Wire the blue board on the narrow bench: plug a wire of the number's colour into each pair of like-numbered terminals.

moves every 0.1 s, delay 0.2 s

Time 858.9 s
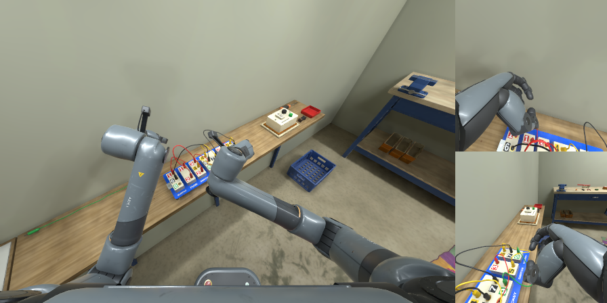C548 R507612354469581551583496556010t517528607i526565609m506543575r487541567e573613278 L439598355540571558590484459007t517470607i525437609m506456575r487460567e430622251 E500548

R512483511497485481500e518478518 L524499505
R511484511497484481500e519477517 L525499506
R511485511496484481500e517478515 L525499505
R511485510496485482500e515479513 L522499504501500499500e505498509
R510484509497486483500 L518498504e498497508
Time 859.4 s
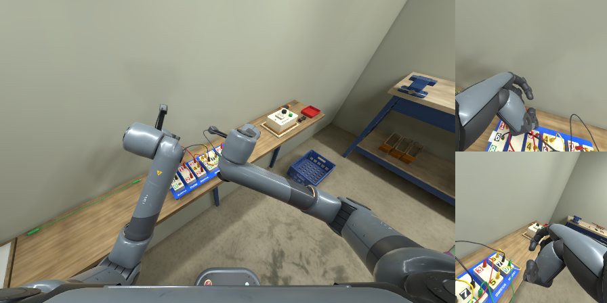C548 R514604360487591539557474578009t517529607i526564609m506543575r487541567e582603288 L450598358540570559590484459007t517470607i525437609m506456575r487460567e434622256 E500548

R509486508497487485500 L515499503e497497508
R507490506498490488500 L511500502e497497507
R505494504499493492500 L508500501e496497505
R502497502499496496500 Le496498503
L501499500
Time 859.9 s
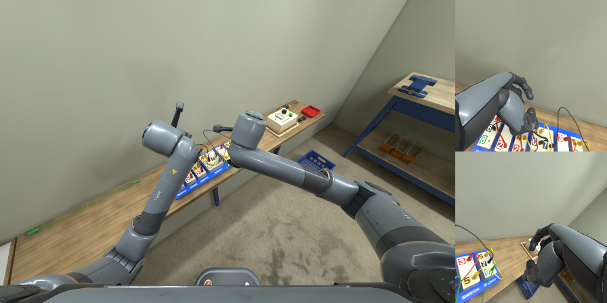C548 R520597365506594533527466590009t517529607i526564609m506543575r487541567e589593293 L459597360540569560590484459007t517470607i525437609m506456575r487460567e434621260 E500548

R500499500 L500500500
hold
hold
B500500505
B500500515
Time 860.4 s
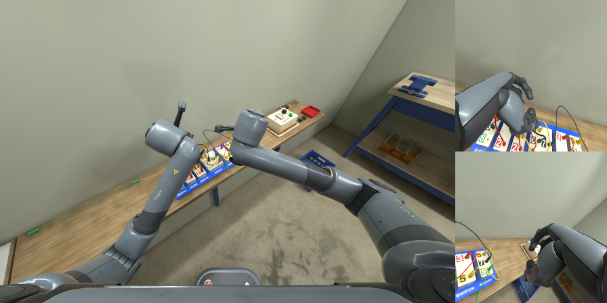C548 R521596365508594533522466591009t517529607i526564609m506543575r487541567e590591294 L461597360540569560590484459007t517470607i525437609m506456575r487460567e433621261 E500548

B500500527
R498500500 L498500500 B500500538
R497500500 B500500547
L498500499 B500500555
B500500562
